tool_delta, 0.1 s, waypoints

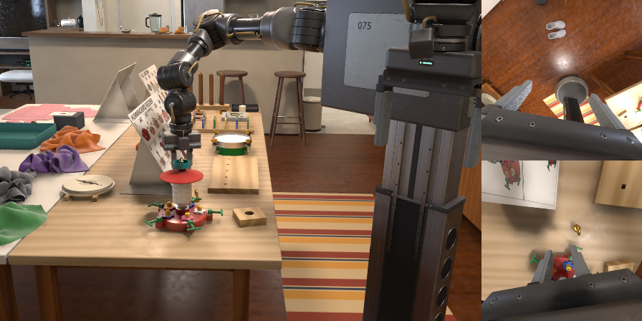R -172 484 1390, 0 100 0, 95 0 31, 33. L 237 168 593, 0 100 0, -69 0 72, 110. Base. Camera 597, 0 31 95, 100 -2 0

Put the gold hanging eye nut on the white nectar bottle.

R514541546500500503500 L500500500 B500500500
